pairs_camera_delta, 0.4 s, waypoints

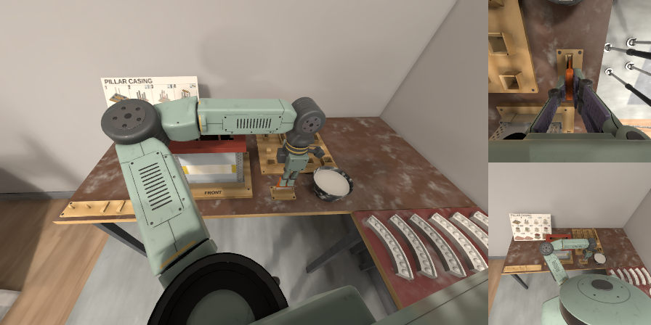R 145 59 567, 0 68 73, 4 73 -68, 10. Base. Head -17 47. Camera 529, 0 -68 -73

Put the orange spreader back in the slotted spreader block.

position x=+0 y=+0 z=+0 grip=+24 | base forward=+0 left=+0 turn_left=+0.0
